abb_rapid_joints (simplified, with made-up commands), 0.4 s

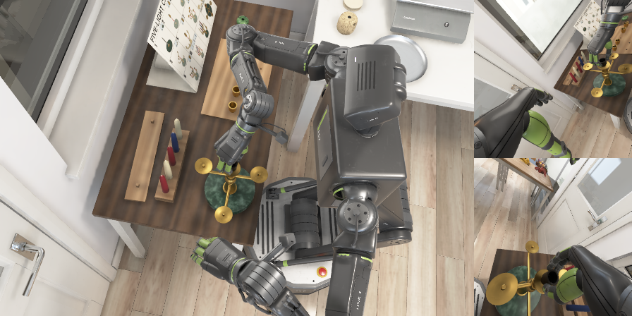R joints 75 28 -69 133 60 -86 50, 340 11 234, 1 -1 -100, 67 75 0, 26, tips 16 26 125, 24 66 126, 6 68 126, -10 41 57, -22 41 52. L joints 71 79 -27 115 108 -94 1, 361 325 399, 0 0 -100, -76 64 0, 96, tips 15 12 123, 21 -106 124, 4 -106 125, -13 -107 122, -28 -104 102. Torso joints 405. Base. Camera 382 533 1448, -4 -41 -91, -100 -1 5
T_ROB_R: MoveAbsJ [74.8,28.1,-69.0,133.3,59.7,-86.2,50.2], v10, fine, tool0;
T_ROB_R: g_MoveTo 26.3;
T_ROB_R: Set_thumb [15.5,25.8,124.6];
T_ROB_R: Set_index [24.4,66.5,125.6];
T_ROB_R: Set_middle [5.5,67.6,125.6];
T_ROB_R: Set_ring [-9.6,41.1,57.0];
T_ROB_R: Set_little [-22.1,41.0,51.6];
T_ROB_L: MoveAbsJ [71.2,78.5,-27.1,114.7,107.6,-94.4,0.6], v10, fine, tool0;
T_ROB_L: g_MoveTo 96.0;
T_ROB_L: Set_thumb [15.1,12.0,123.1];
T_ROB_L: Set_index [21.1,-105.7,124.2];
T_ROB_L: Set_middle [4.0,-106.2,125.3];
T_ROB_L: Set_ring [-12.5,-106.9,121.5];
T_ROB_L: Set_little [-28.1,-104.4,102.2];
Set_torso [405.0];
Set_base [0.0,0.0,0.0];

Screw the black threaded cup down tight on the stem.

T_ROB_R: MoveAbsJ [73.6,30.7,-65.9,118.7,90.8,-73.9,-10.8], v150, fine, tool0;
T_ROB_R: g_MoveTo 39.3;
T_ROB_R: Set_thumb [15.4,19.8,124.6];
T_ROB_R: Set_index [23.5,73.7,125.7];
T_ROB_R: Set_middle [5.5,74.0,125.7];
T_ROB_R: Set_ring [-9.6,40.0,62.2];
T_ROB_R: Set_little [-21.2,39.7,57.8];
T_ROB_L: MoveAbsJ [71.1,78.6,-27.0,114.6,107.6,-94.3,0.4], v10, fine, tool0;
Set_base [0.0,0.1,0.0];
